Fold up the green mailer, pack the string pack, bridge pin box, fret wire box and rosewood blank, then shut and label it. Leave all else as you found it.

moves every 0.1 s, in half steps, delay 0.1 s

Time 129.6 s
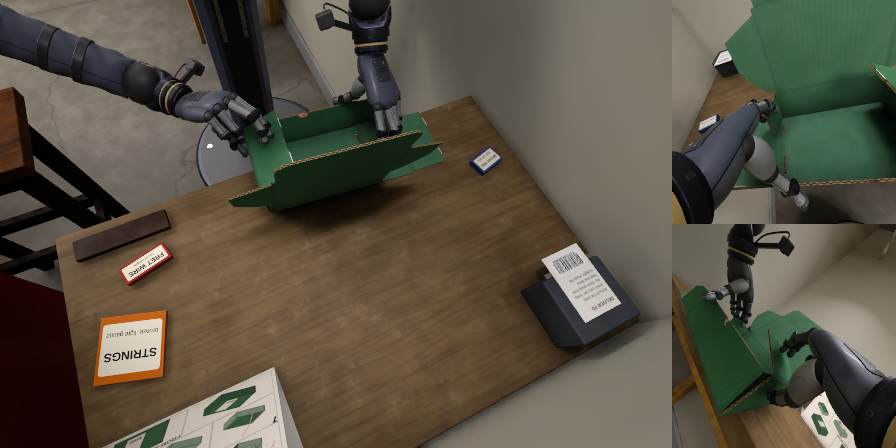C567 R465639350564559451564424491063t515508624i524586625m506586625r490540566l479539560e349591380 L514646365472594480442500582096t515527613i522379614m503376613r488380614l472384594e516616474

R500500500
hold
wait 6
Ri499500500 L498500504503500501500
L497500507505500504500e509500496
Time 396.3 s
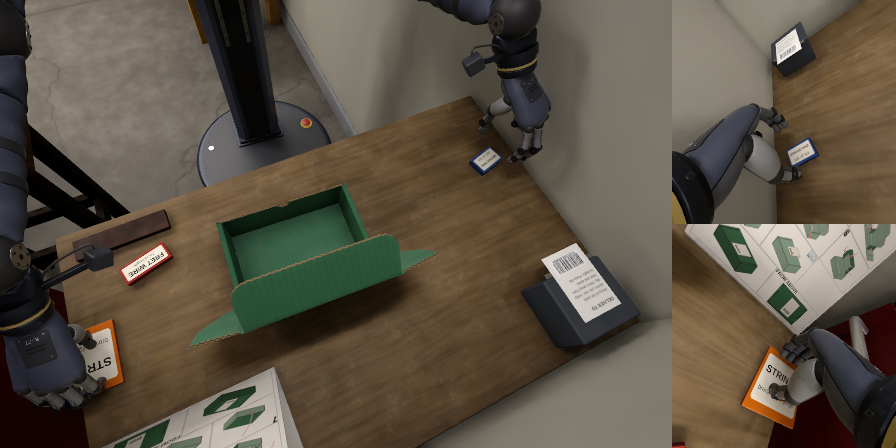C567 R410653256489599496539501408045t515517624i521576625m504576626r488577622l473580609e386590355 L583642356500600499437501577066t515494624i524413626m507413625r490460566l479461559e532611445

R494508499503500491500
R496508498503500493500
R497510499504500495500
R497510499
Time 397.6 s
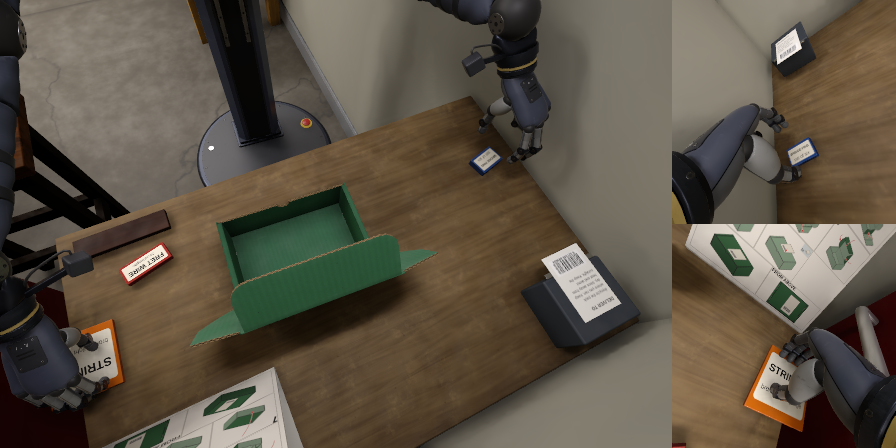C567 R411656256500600500539500408044t513518624i521576625m504577625r488577622l473579609e387588354 L583642356500600499437501577066t515494624i524413626m507413625r490460566l479461559e532611445

R540506526t502499500i499500500
R541506528502502499500t503499500
R541506528
R542506529t501500500
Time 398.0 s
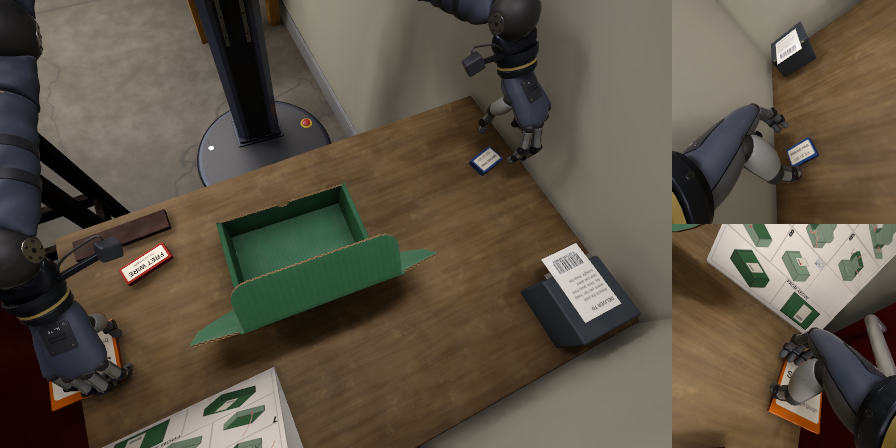C567 R419656261500600500538500408045t515517624i521577625m504576625r488577622l473579609e387594358 L583642356500600499437500577066t515494624i524413626m507413625r490460566l479461559e532611445

R545502530
R549500532500502500500
R551500535
R555500537t499500500
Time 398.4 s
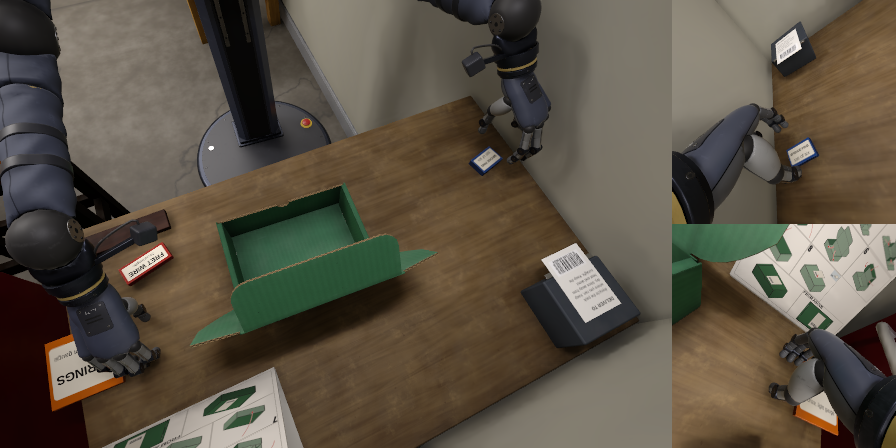C567 R429657268500600500537500407045t516517624i521577625m504577625r488577622l473579609e389598363 L583642356500600499437500577066t515494624i524413626m507413625r490460566l479461559e532611445

R555500537
R555500537500502500500
R555500537
R553500534
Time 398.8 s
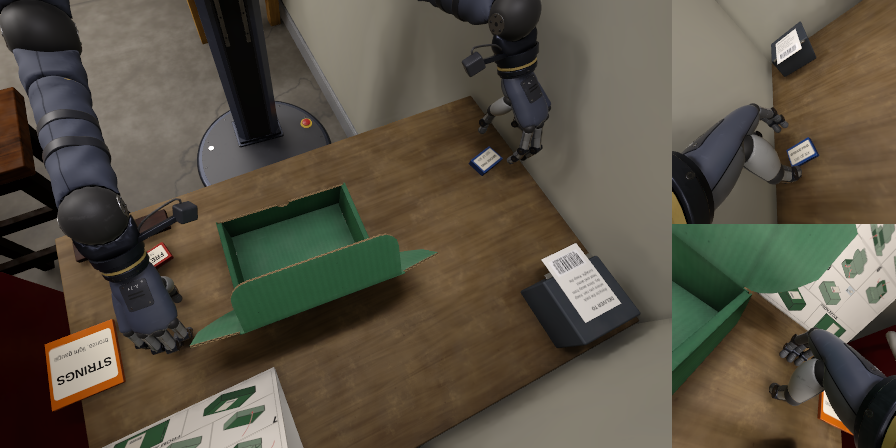C567 R440657276500600500536500407045t515517624i521577625m504577625r488577622l473579609e393603368 L583642356500600499437500577066t515494624i524413626m507413625r490460566l479461559e532611445

R548498530e511506509
R543500526e503500501
R538500523e499498496
R536500521e498496494
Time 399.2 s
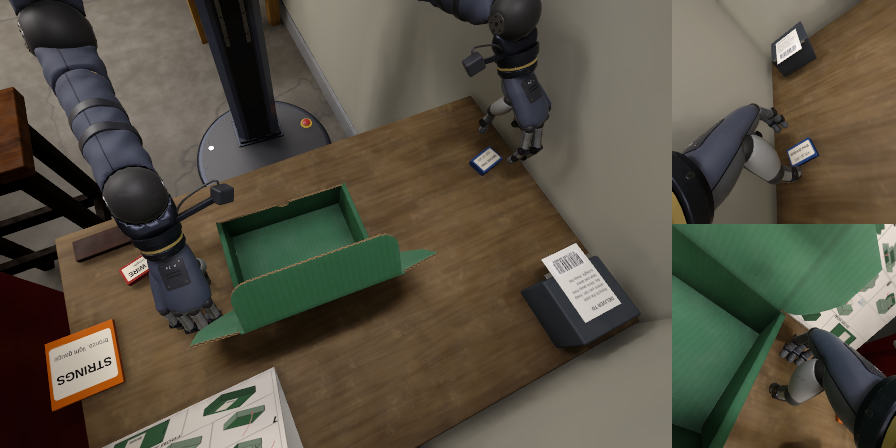C567 R451657283500600500536500407045t515517624i521577625m504577625r488577622l473579609e396604371 L583642356500600499437501577066t515494624i524413626m507413625r490460566l479461559e532611445

R534500521e504498495
R532500519
R532500519
R531500517
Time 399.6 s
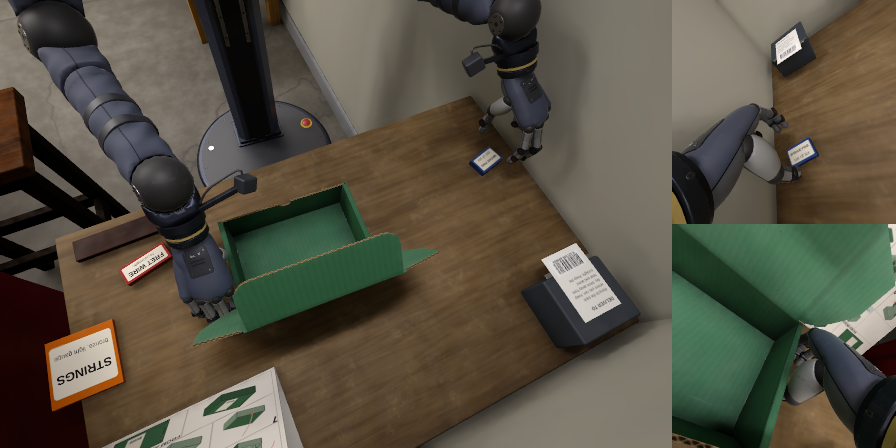C567 R459657287500600500536500407045t515517624i521577625m504577625r488577622l473579609e397604371 L583642356500600499437500577066t515494624i524413626m507413625r490460566l479461559e532611445

R529500514
R525500512
R515500507
hold
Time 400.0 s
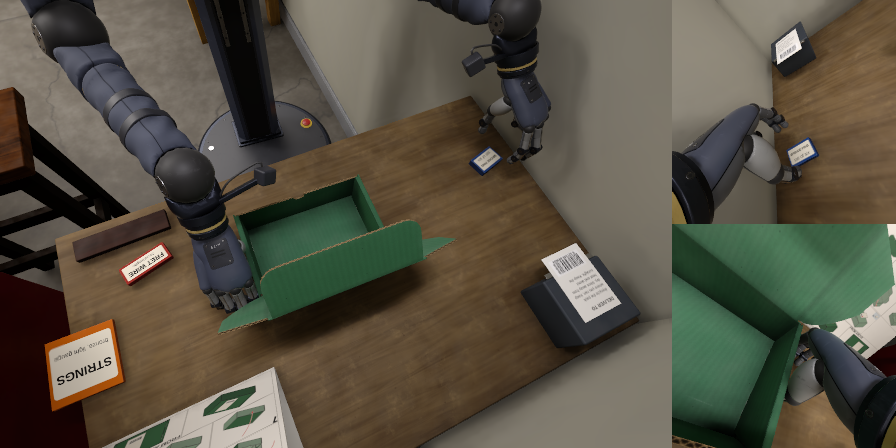C567 R465657290500600500536500407045t515517624i521577625m504577625r488577622l473579609e401605372 L583642356500600499437500577066t515494624i524413626m507413625r490460566l479461559e532611445

hold
R489490498t500498500i500502500m500502500r500502500l500502500e484496491
R477482494t500490500i500510500m500510500r500511500l500510500e470494489
R467482491t500482500i500518500m500518500r500517500l500517497
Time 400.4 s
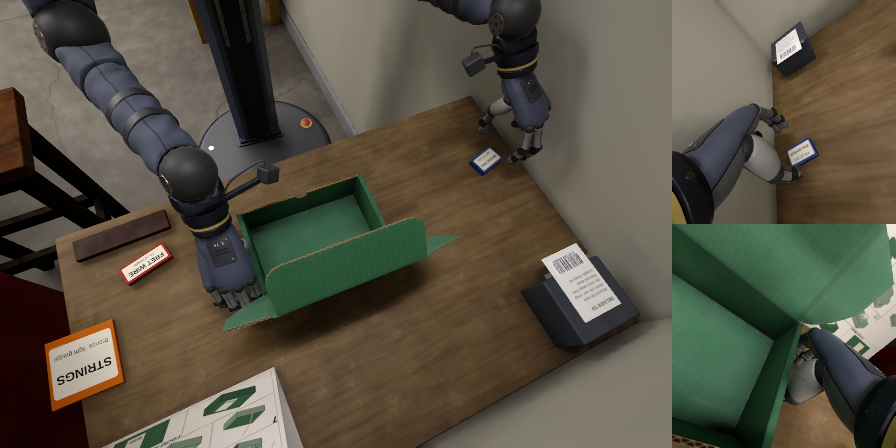C567 R465656291500600500536500407045t515517624i521577625m504577625r488577622l473579609e400604371 L583642356500600499437500577066t515494624i524413626m507413625r490460566l479461559e532611445

R464486491t500476499i500521500m500524500r500522500l500520494
R457490483t500474496i500525495m500523498r500526496l500517492
R451494478499500503500t501481494i500521493m500521494r500518496l499517490
R441498470498500504500t500487494r500514495
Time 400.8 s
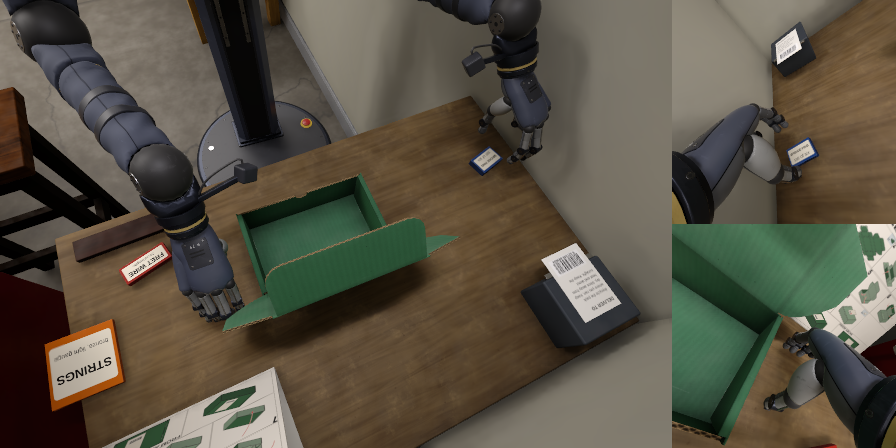C567 R457653288500600500536500407094t515492624i521601625m504602625r488602621l472602604e393604370 L583642356500600499437501577066t515494624i524413626m507413625r490460566l479461559e532611445

R433498463498502504500t500493496
R426498456497502507500
R423496451496500508500
R422496447496500508500
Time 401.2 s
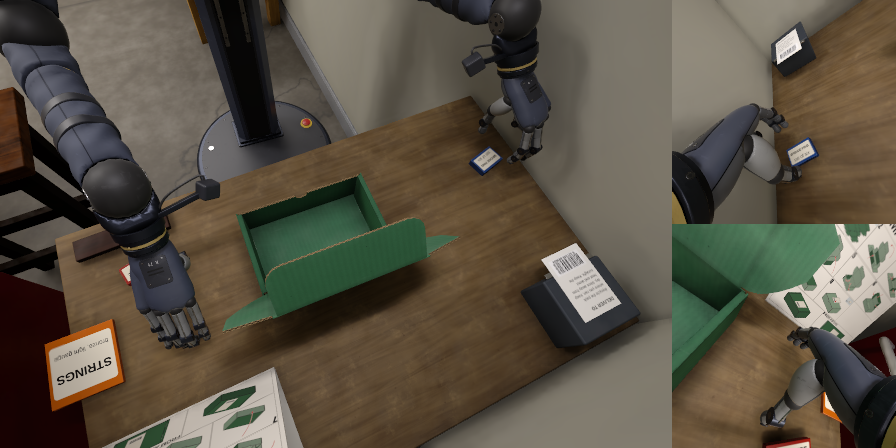C567 R443652280496600498535500406096t515479618i521615619m504615620r488615617l471612597e387601367 L583642356500600499437501577066t515494624i524413626m507413625r490460566l479461559e532611445

R422498447496502508500
R424500450496502508500
R427500453497500507500
R434498458496500505500
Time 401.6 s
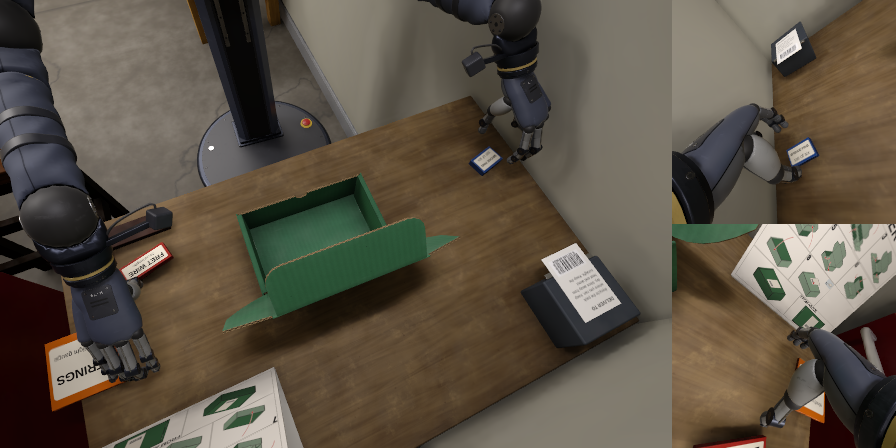C567 R426652269490599495535499406096t515479618i521615619m504615620r488616617l471612597e382597363 L583642356500600499437501577066t515494624i524413626m507413625r490460566l479461559e532611445

R442498465
R453500474
R459502480498500501500
R466506482
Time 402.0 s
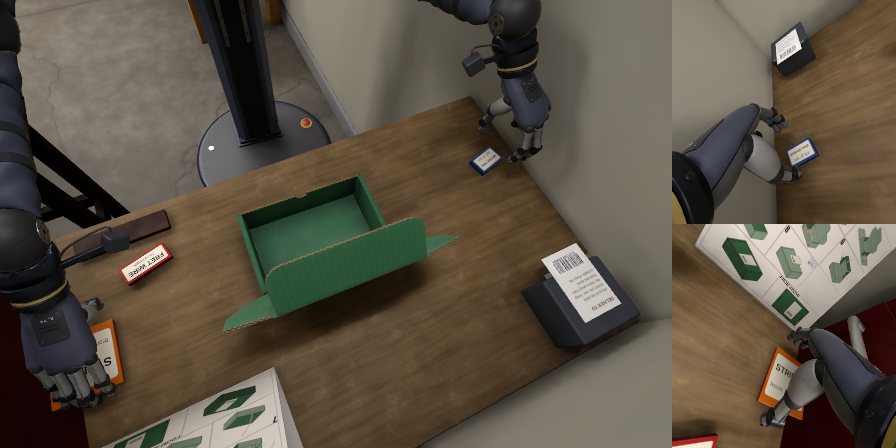C567 R413652261488599494535498406096t515479618i521615619m504615620r488616617l471612597e379592359 L583642356500600499437501577066t515494624i524413626m507413625r490460566l479461559e532611445

R471510486
R480512492
R488512496
R496514498
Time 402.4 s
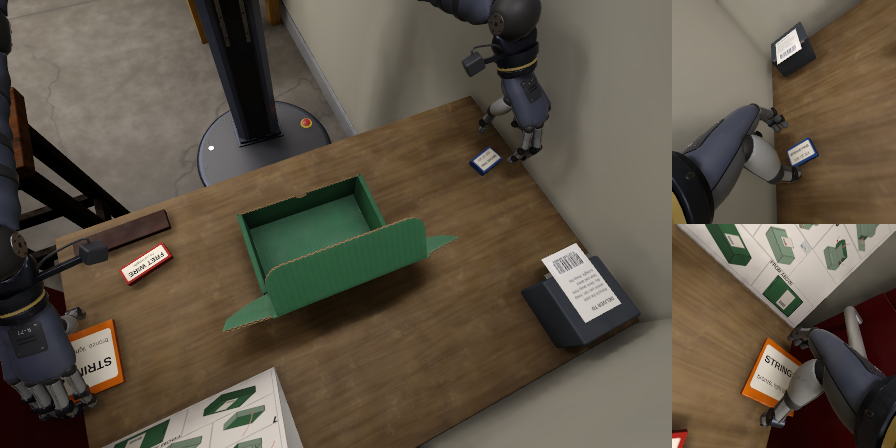C567 R406654258488599494535498406096t515479618i521615619m504615620r488616617l471612597e378591358 L583642356500600499437500577066t515494624i524413626m507413625r490460566l479461559e532611445

R500518500
R500516500
R500514500
R500508500
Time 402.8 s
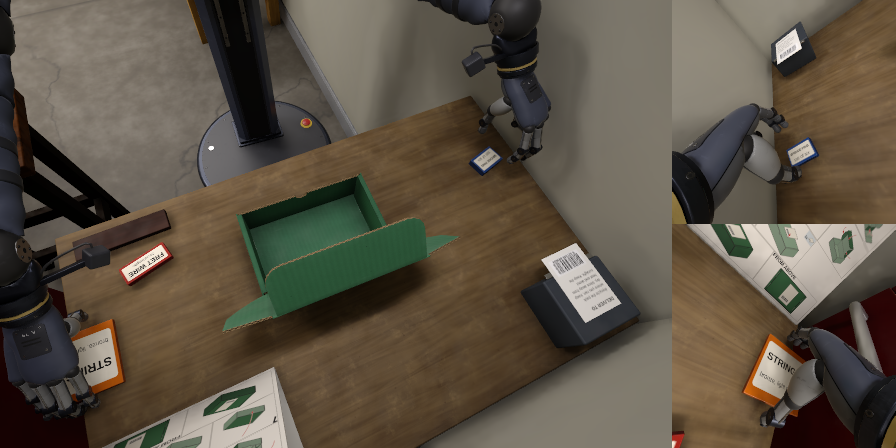C567 R406657258488599493535498406096t515479618i521615619m504615620r488616617l471612597e380591357 L583642356500600499437500577066t515494624i524413626m507413625r490460566l479461559e532611445

hold
hold
Rt500504502i500497502m500497502r500496503l501497502
Rt500511506i500489506m500489506r500488505l501490507
Ri500489506
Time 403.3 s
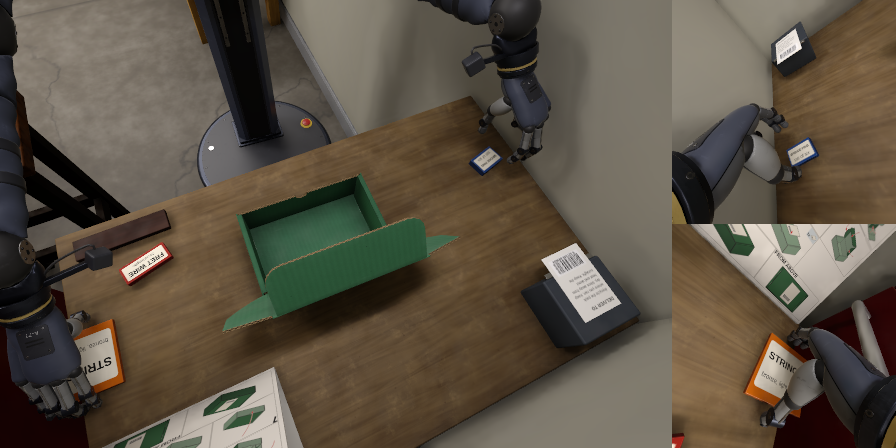C567 R406658258488599493535498406096t515479618i521614619m504615620r488615617l472612597e381591357 L583642356500600499437500577066t515494624i524413626m507413625r490460566l479461559e532611445

R500502500t500507504i500495503m500496503r500495502l500495503
Rt500504502i500496502m500497501r500498501l500498501
Ri500499500m501500500r500498500l500498501
Rt501505502m500499500r500497500
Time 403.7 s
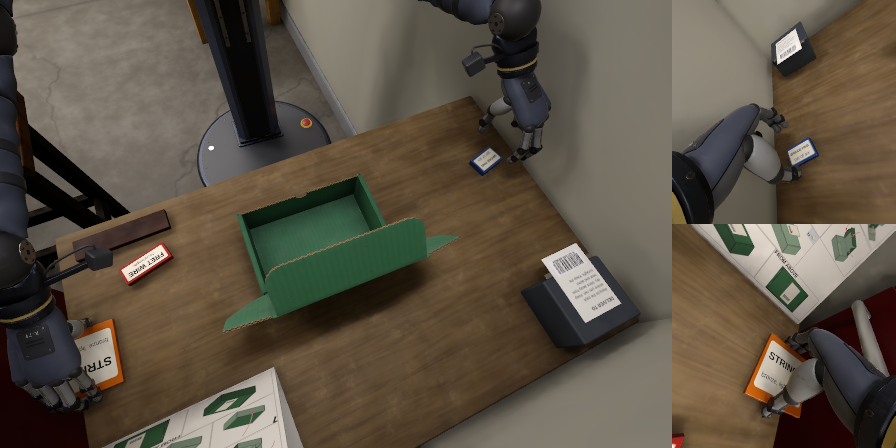C567 R406658258488599493535498406096t514487623i521606624m504607625r488606621l473601604e381591357 L583642356500600499437501577066t515494624i524413626m507413625r490460566l479461559e532611445

Rt501507502i500498500m500497500r500497500
Rt501508503i500496502r500497500l499500500
Rt501507502
hold
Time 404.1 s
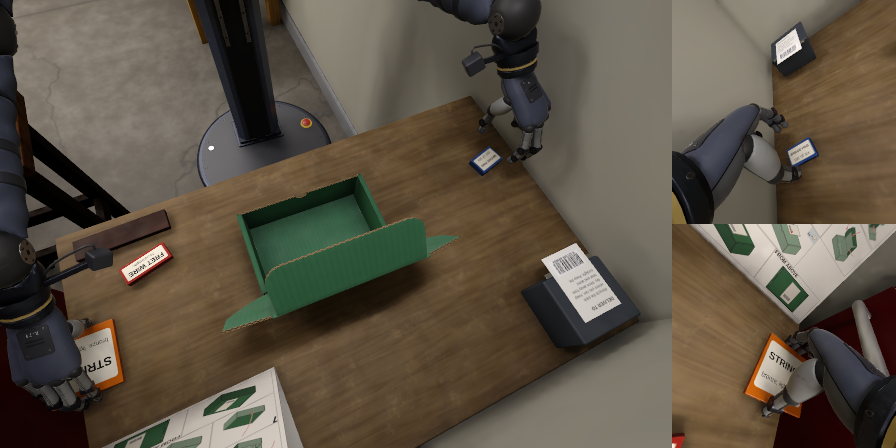C567 R406658258488599494535498406096t515488623i521605624m504606625r488602621l473599605e381590357 L583642356500600499437501577066t515494624i524413626m507413625r490460566l479461559e532611445

hold
hold
hold
hold
hold
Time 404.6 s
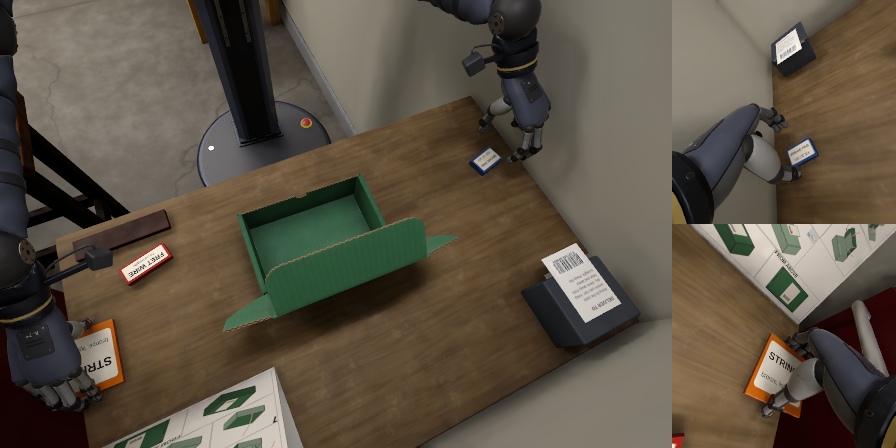C567 R406658258488599493535498406096t515488623i521605624m504606625r488600621l472597606e381590357 L583642356500600499437501577066t515494624i524413626m507413625r490460566l479461559e532611445

hold
R517502507500502500500
R535502515500504500500
R545502520500504500500
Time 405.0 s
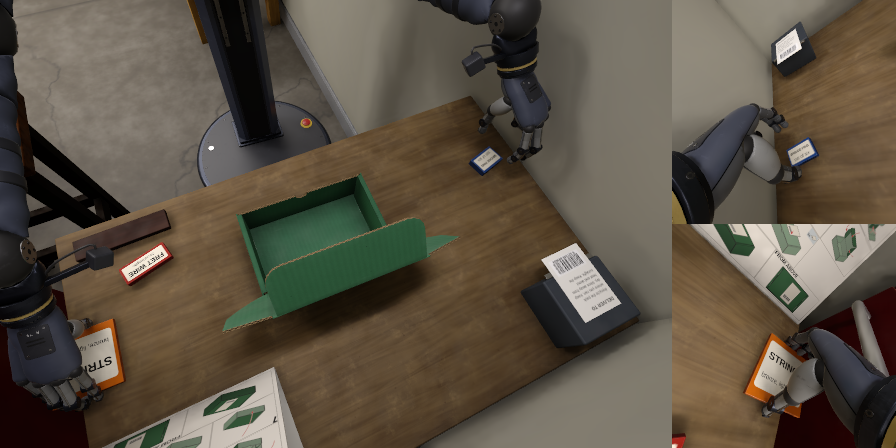C567 R407658258488599493534498406096t515488623i521605624m504606625r488600621l472597606e381591357 L583642356500600499437501577066t515494624i524413626m507413625r490460566l479461559e532611445

R548502523500504500500
R547502526500506500500
R544502525500506500500
R545502527500506500500
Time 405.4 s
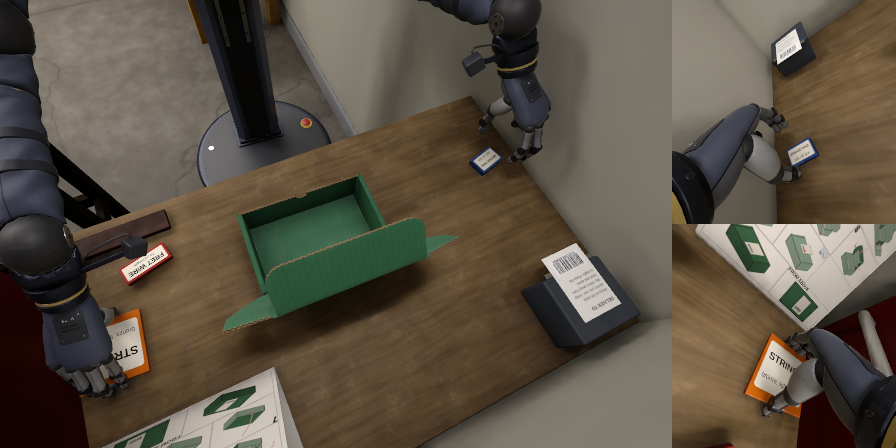C567 R416658263487599494531498405096t514488623i521605624m504606625r488600621l472597606e383595360 L583642356500600499437500577066t515494624i524413626m507413625r490460566l479461559e532611445

R547502529
R549502529502506499500e512512511
R550502531502506499500
R553502534500508500500
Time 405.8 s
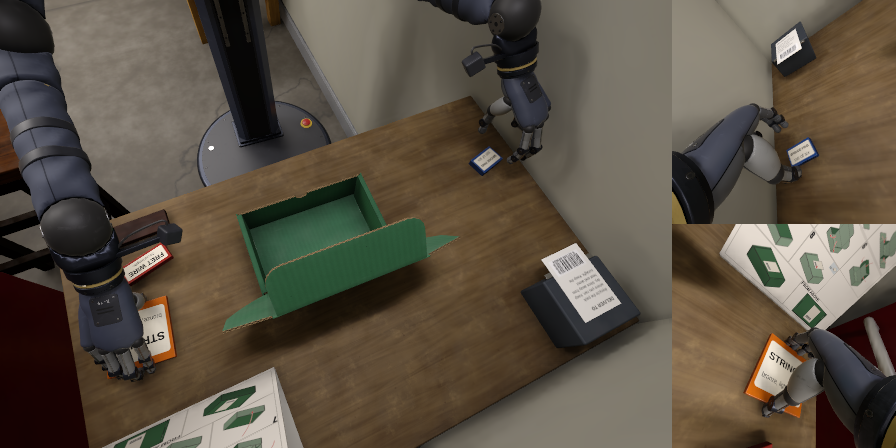C567 R426658269487599494527498404096t514488623i521605624m504606625r488600621l472597606e386598363 L583642356500600499437500577066t515494624i524413626m507413625r490460566l479461559e532611445

R555502537500508500500
R557502541500508500500
R557502541500508500500
R553502541501508502500
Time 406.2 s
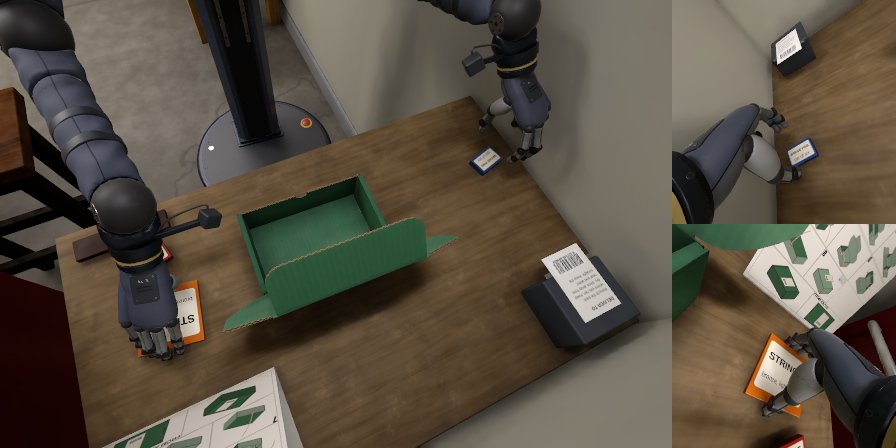C567 R438658276487599495522498402096t514488623i521605624m504606625r488600621l472597606e391602367 L583642356500600499437501577066t515494624i524413626m507413625r490460566l479461559e532611445

R545502544501506502500
R536502545500504500500
R526502545
R521502544e490510517
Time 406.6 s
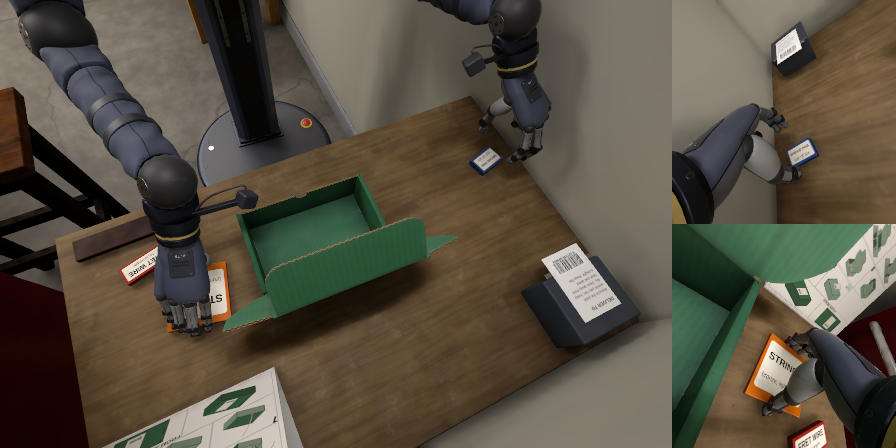C567 R447658286486599495517498401096t515489623i521605624m504606625r488600621l472597606e396605372 L583642356500600499437500577066t515494624i524413626m507413625r490460566l479461559e532611445

R517502546e480504509
R510502546e480508514
R506502544e486512522
R503502529
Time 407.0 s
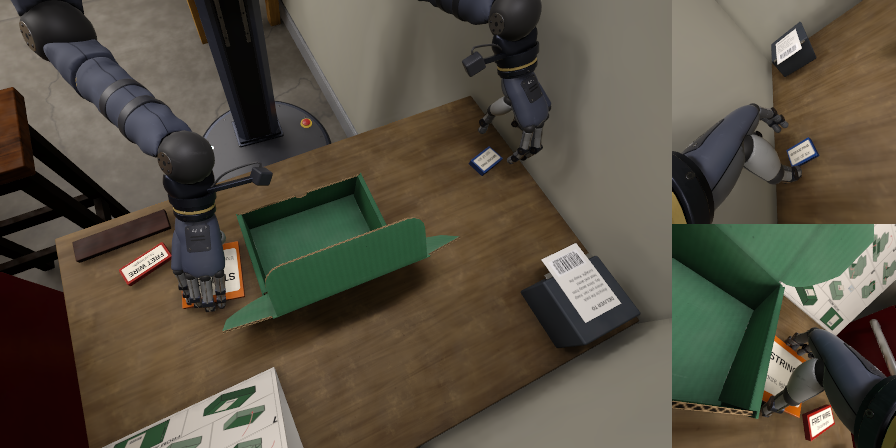C567 R451658295486599495517498401096t515489623i521605624m504606625r488600621l472597606e393607376 L583642356500600499437501577066t515494624i524413626m507413625r490460566l479461559e532611445

hold
Rt501504501i500497501m500497501
Ri500498501
R499502503
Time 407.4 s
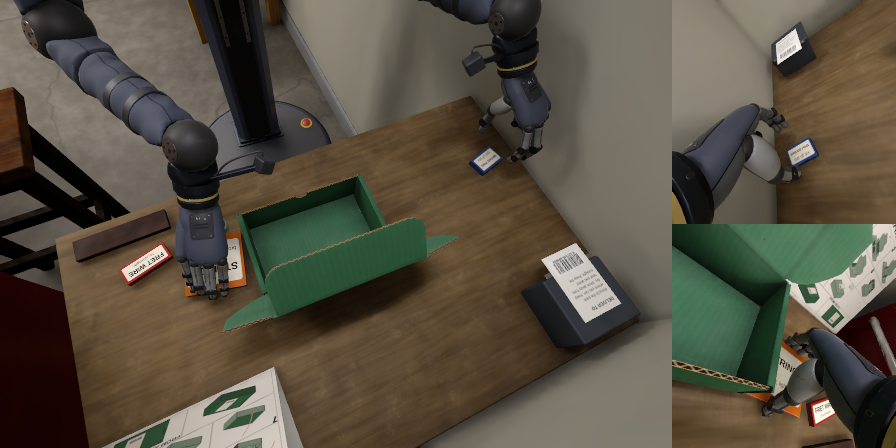C567 R452658299486599496517498401096t515488623i521605624m504606625r488600621l472597606e392608378 L583642356500600499437501577066t515494624i524413626m507413625r490460566l479461559e532611445

R495502521
R491502540t500503501m500498500
R490502548i500499501
R489502551t499502501
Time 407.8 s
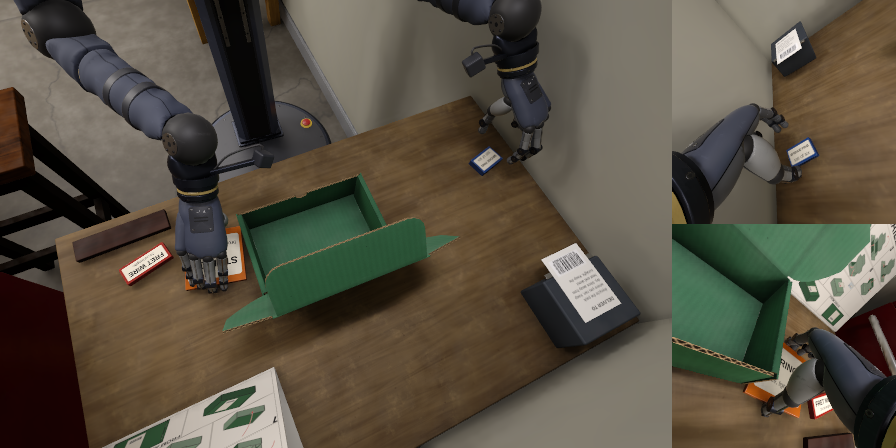C567 R451658303486599495517498401096t515488623i521606624m504606625r488600621l472598606e390610381 L583642356500600499437500577066t515494624i524413626m507413625r490460566l479461559e532611445

R490502548
R490502546t500504502i500498501
R492502545t501507502i500497501
R490502546m500497501
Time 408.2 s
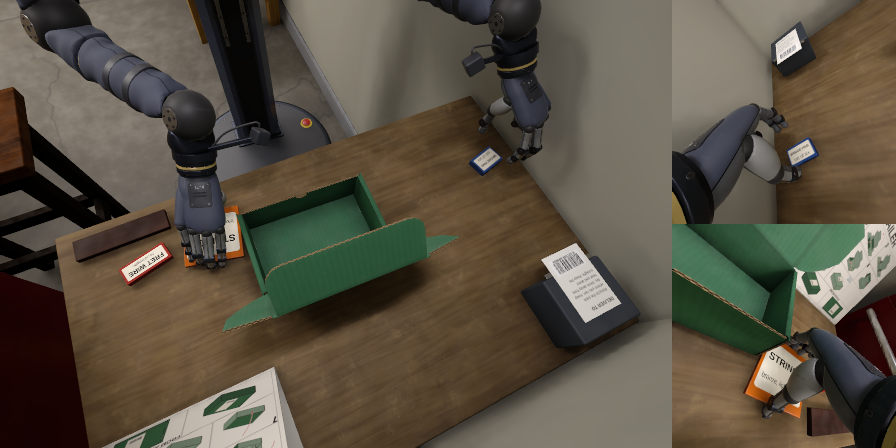C567 R449658314487599496517498401096t514488623i521606624m504606625r488600621l472598606e385612387 L583642356500600499437500577066t515494624i524413626m507413625r490460566l479461559e532611445

R490502548500498500500i500496502e474504525
R491502550500496500500
R491502550500492500500
R491502550502490499500
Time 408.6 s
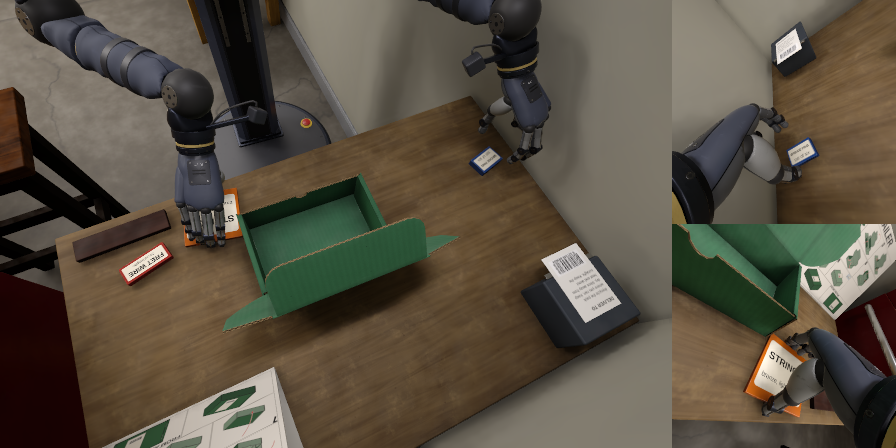C567 R447658324487599495518498402096t515489623i521606624m504606625r488600621l472598606e380613393 L583642356500600499437500577066t515494624i524413626m507413625r490460566l479461559e532611445

R490502546503492501500t500504501i500498501
R493502539501492502500t500503501i500499500m500498500
R496504529501492502500t500501500m500499500l500501500
R496502519t500499500i500501500m500501500r500501500
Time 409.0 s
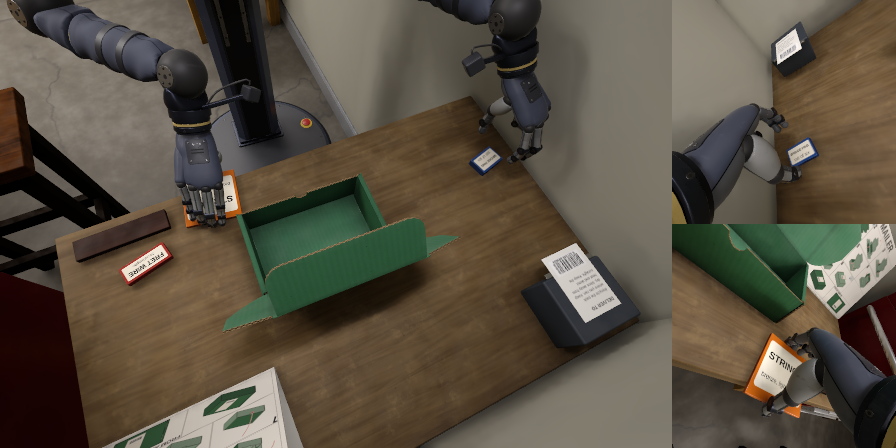C567 R445658334487599494525498403096t515488623i521606624m503606625r488600621l472598606e374614399 L583642356500600499437500577066t515494624i524413626m507413625r490460566l479461559e532611445

Rt500498499i500502499m500502499r500503500l500502499
Rt500497499i500503499m500504498r500504500l500503499
Rt500496498i500504498m500504497l500503498
Rt500492496i500507496m500507496r500513495l501509494
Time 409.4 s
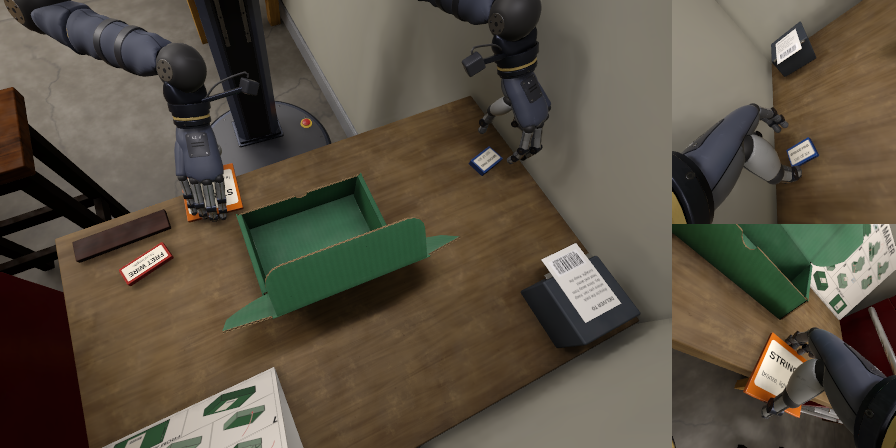C567 R445659336487599495527498404096t515486622i521608623m503608624r488603622l472600605e373614400 L583642356500600499437500577066t515494624i524413626m507413625r490460566l479461559e532611445

Rt500494497i500504498m500504498r500512496l500509494
R500498500t500497498r500510496
R500492500r500502499
R500482500t500500499i500499500r500499500
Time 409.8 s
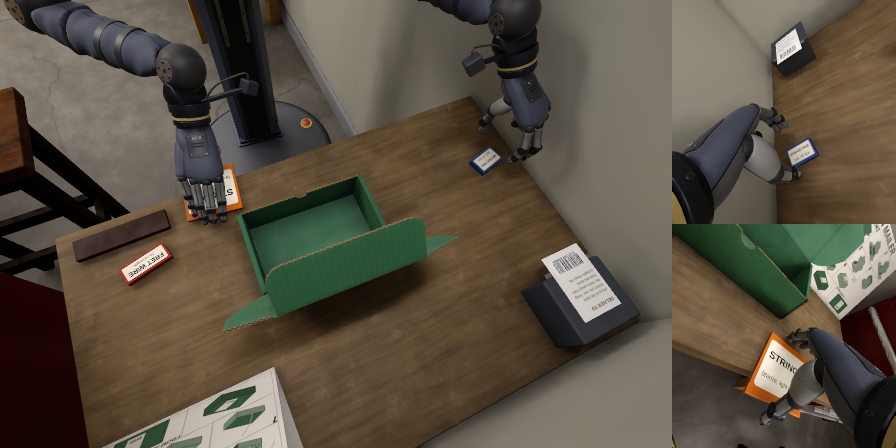C567 R445659336487599495527499404096t515479619i521614620m503614621r488615617l473605601e373613400 L583642356500600499437500577066t515494624i524413626m507413625r490460566l479461559e532611445

R500468500t500501500
R500460500t501500500
R500472500t500501500
hold
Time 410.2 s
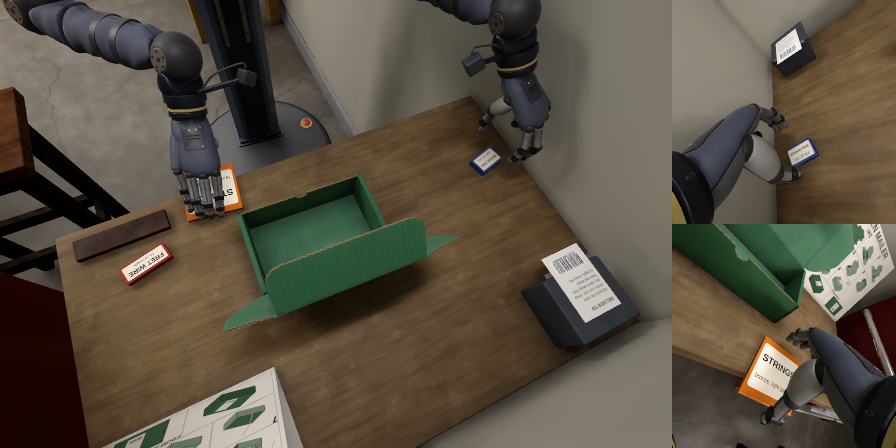C567 R445652336487599495526498404096t515481619i521612620m503614621r488614617l473606601e373613399 L583642356500600499437500577066t515494624i524413626m507413625r490460566l479461559e532611445

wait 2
Rl499504497
Rt500500501i501499501m501499501r500498501
Rt500502502i502497502m501497501r500478503l499498501
Rt500505503i502495503m502495502r500447492l502466506
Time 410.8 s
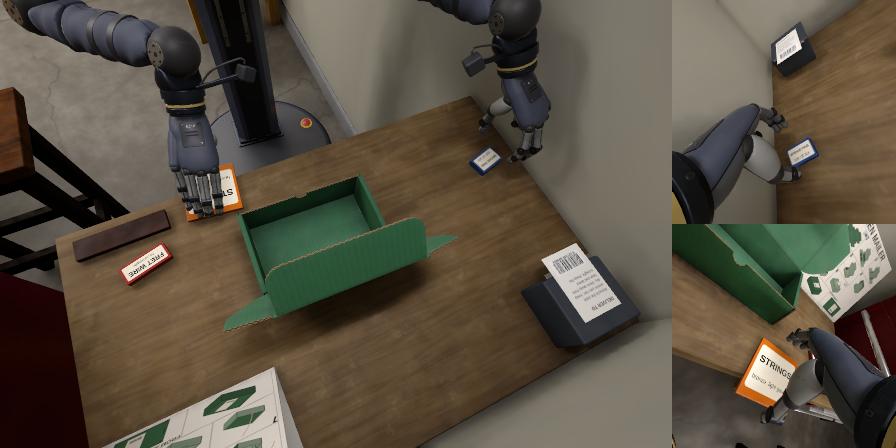C567 R445651336487599495527499404096t515481619i521612621m504613622r488613618l473606601e373613399 L583642356500600499437500577066t515494624i524413626m507413625r490460566l479461559e532611445

Rt500506503i502494503m502494503r502432463l506437487
Rt500505503m502495503r502450447l506439460
Rr502479458l505468455
Rr501497481l501494471
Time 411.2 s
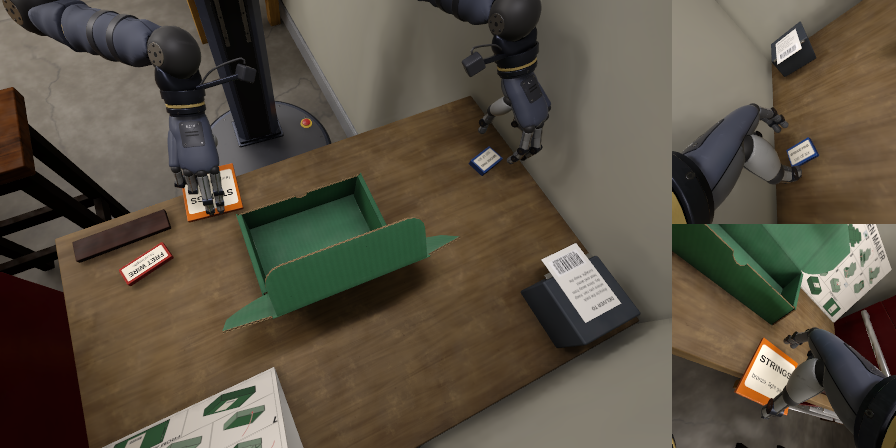C567 R445651336487599495526499404096t515487623i523606624m506607625r489541577l479539579e373613399 L583642356500600499437500577066t515494624i524413626m507413625r490460566l479461559e532611445

Rl500501490
R498498504498498497500t500504501i500493501m500496500r500500498l500501496
R487490524489498491500t500512501i500485501m500488500r500500499e460492523
R476480546481498484500t500516501i500486501m500488500
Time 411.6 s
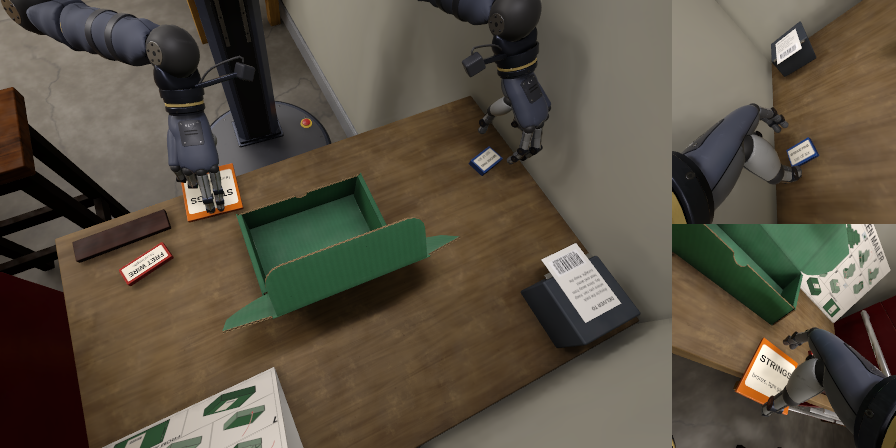C567 R445651337489599493527496404096t515490624i523601625m506604625r490540566l478539560e372613400 L583642356500600499437500577066t515494624i524413626m507413625r490460566l479461559e532611445

R471480557476496480500t500513500i500488500m500488500
R473484553472496480500t500512500i500488500m500488500
R477492545470496482500t499514500i500489500m500488500
R483496536470496482500t500514500i500489500m500488500
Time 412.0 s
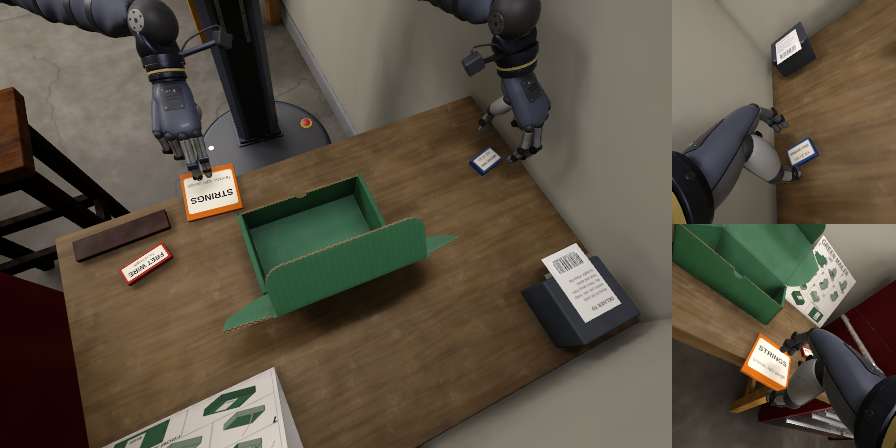C567 R439647347503597474527475407063t515508624i523584626m506588625r490540566l478539560e358609412 L583642357500600499437501577066t515494624i524413626m507413625r490460566l479461559e532611445

R488502528469496483500t500505500i500495500m500488500
R490506521467496484500t500502500i500495500m500495500e479482554
R491516518464498486500t500502500m500496500e492488552
R493526517459500487500m500498500e506496544
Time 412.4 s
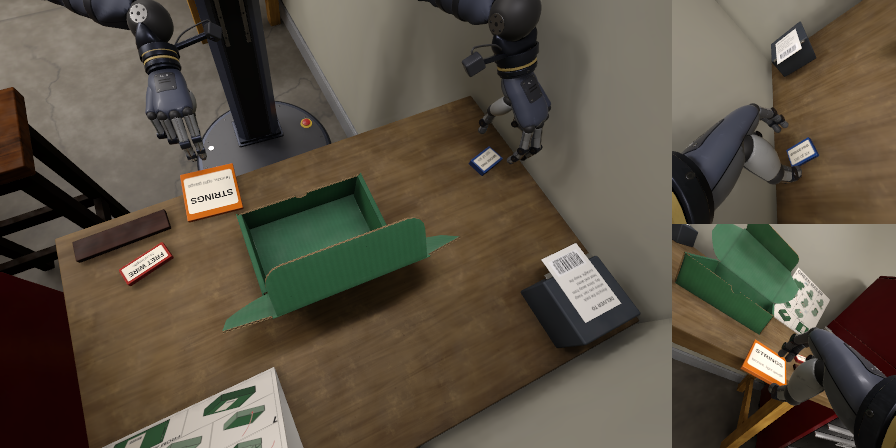C567 R437647352515587452525450417045t515516624i523576626m506576625r490540566l478539560e350604425 L583642356500600499437500577066t515494624i524413626m507413625r490460566l479461559e532611445

R497536517458500488500t500506499i500497499m500495499r500500499l501500499e514506524
R499538513458500488500t500501500i500499500m500499500r500500499l501500500
R500532507460500488500r500500501
R499528503466500489500i500501500r500500501
